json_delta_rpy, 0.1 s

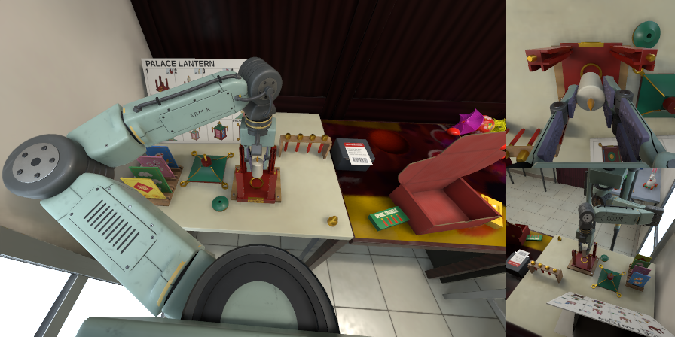R 591 17 129, 0 0 -100, 0 100 0, 33. Base. Camera 232 5 547, 63 4 -78, 7 -100 0

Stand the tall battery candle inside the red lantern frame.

{"arm": {"position": {"x": -0.1, "y": 0.0, "z": -12.9}, "grip": 0.17}}
